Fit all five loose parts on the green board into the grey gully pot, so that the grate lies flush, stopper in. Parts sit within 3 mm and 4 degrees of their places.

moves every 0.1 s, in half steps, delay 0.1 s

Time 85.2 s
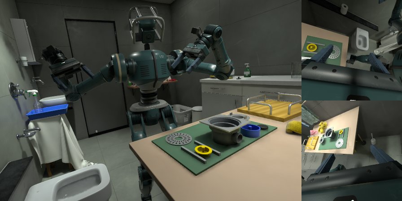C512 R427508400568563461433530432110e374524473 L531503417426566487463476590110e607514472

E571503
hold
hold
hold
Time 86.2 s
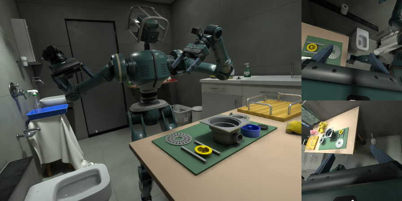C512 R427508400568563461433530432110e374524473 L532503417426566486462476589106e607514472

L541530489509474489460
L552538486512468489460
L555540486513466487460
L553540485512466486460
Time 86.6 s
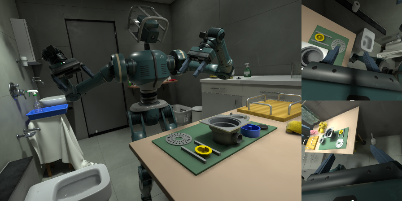C512 R427508400568563461433530432110e374524473 L541510415434572477444473578070e611514476

L553540485512466486467
L552540486513466487500
L552540486514466485500
L550540485513466484500
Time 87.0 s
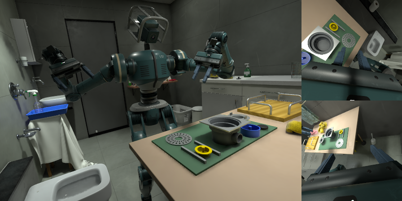C512 R427508400568563461433530432110e374524473 L552518412448580470424473559034e615513481

L553542485514466485500
L556546484514468485500
L558548481514468485500
L561550480513466484500
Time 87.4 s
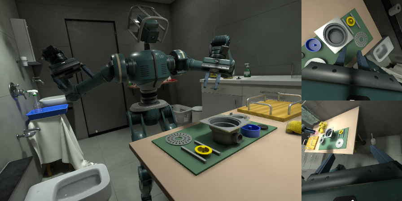C512 R427508400568563461433530432110e374524473 L563528408465588468410477536032e616512483

L565550478513466484500
L566552479514466485500
L566550479514466485500
L568550477512466486500
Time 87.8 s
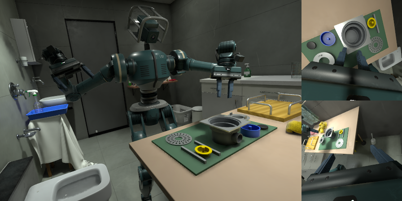C512 R427508400568563461433530432110e374524473 L577538403482594471402485510032e616513483

L571550475512468486500
L574554475510468488500
L571558475510466488500
L561560480509468489500
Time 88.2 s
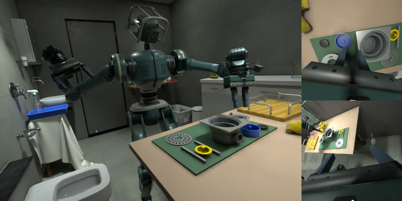C512 R427508400568563461433530432110e374524473 L592550398497597477401494486032e615513481

L538552486505478492500
L518542495502488494500
L504524498
L501508498501498498500
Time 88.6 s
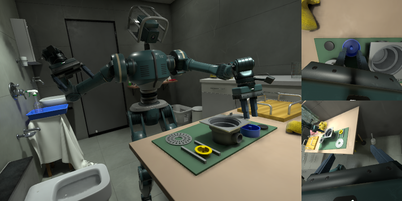C512 R427508400568563461433530432110e374524473 L599560396505598481404500472032e612515479

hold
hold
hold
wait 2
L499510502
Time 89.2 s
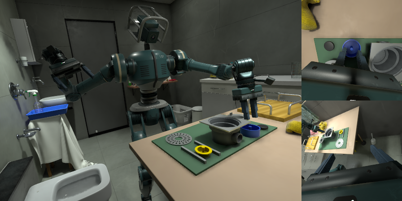C512 R427508400568563461433530432110e374524473 L599560395506598481404500471032e612516478

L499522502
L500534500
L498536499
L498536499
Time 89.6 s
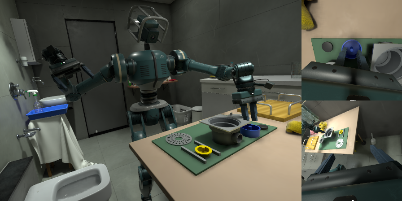C512 R427508400568563461433530432110e374524473 L599565395506598481404500471032e611517479

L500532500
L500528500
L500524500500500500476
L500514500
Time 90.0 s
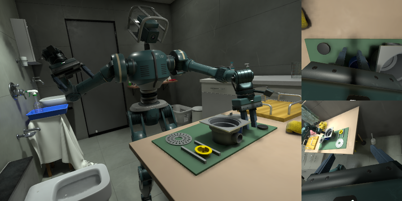C512 R427508400568563461433530432110e374524473 L598572395506598481404500471032e611520479

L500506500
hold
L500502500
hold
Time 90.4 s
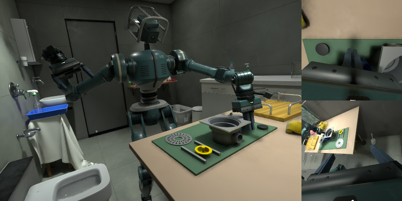C512 R427508400568563461433530432110e374524473 L598573395506598481404500471006e610521479

hold
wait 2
L500492500499510502518
L500484500497518501500
L500478500497526501500
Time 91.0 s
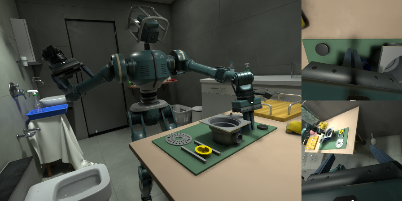C512 R427508400568563461433530432110e374524473 L598573395505598481404500473010e610520479

L500476500497532501500
L500476500497534501500
L495480504497534501500
L488484511497536501500
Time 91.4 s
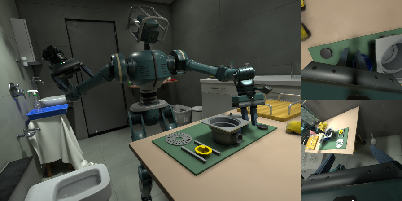C512 R427508400568563461433530432110e374524473 L598568395500598478400499495024e613518481

L479486517496536502500
L472490525496534502500
L466496530496534499500
L462498532497534501500
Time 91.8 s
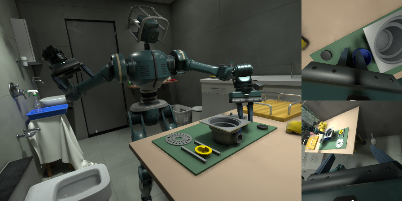C512 R427508400568563461433530432110e374524473 L594565399494597476402499520024e615518485

L463500531497532501500
L469500525497528501500
L476500522499524502500
L487500513499514502500
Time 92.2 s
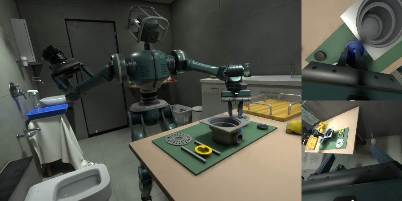C512 R427508400568563461433530432110e374524473 L587565405489596475409500542024e618518489

hold
hold
hold
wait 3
L498508496
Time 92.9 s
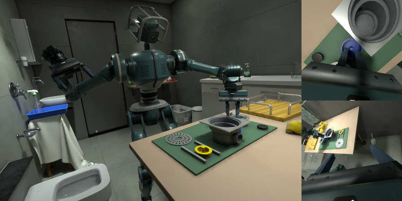C512 R427508400568563461433530432110e374524473 L585565407487596476412500548024e618519490

L496518492
L496528492
L496532495
L498530499
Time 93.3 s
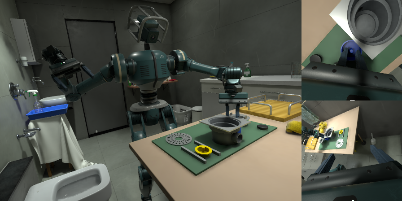C512 R427508400568563461433530432110e374524473 L585568406486596476412500548024e617520490

L498524499500500500484
L500514500
L500508500
hold
